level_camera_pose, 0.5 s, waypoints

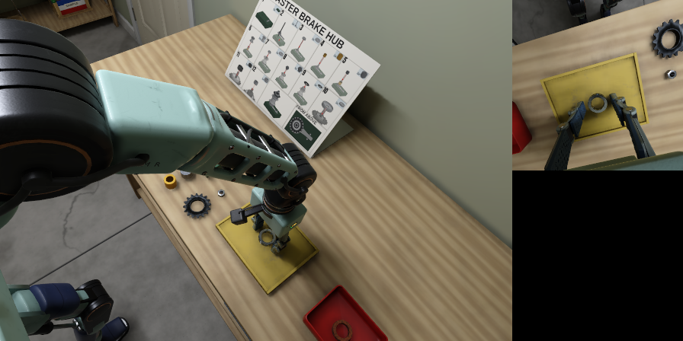R 86 689 269, 0 100 1, -62 -1 79, 57. Base. Camera 1573, 7 84 54, 100 -8 0
R521672317500600501438499579057 B500500500

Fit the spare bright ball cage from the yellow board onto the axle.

R521672317500600501438499579017
